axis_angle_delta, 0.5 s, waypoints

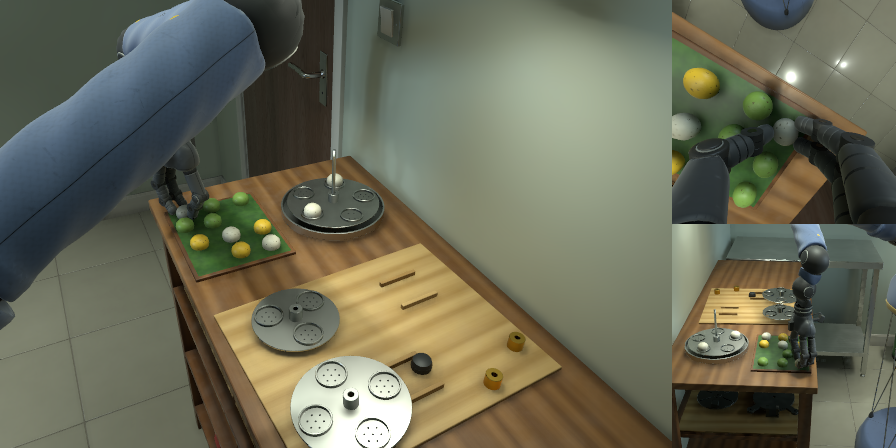R 703 188 35, 1 -1 -100, -13 99 -1, 25, tips 0 -25 176, 15 23 178, -15 24 178. Base. Camera 160 -738 710, 62 54 -57, 68 -74 3

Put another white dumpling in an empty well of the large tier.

position: 2.8 -1.5 3.0; gripper: 0.9; thumb: 0.0 0.7 -0.2; index: 0.0 -0.5 -0.2; middle: 0.0 -0.6 -0.2
base: 0.1 0.0 0.0
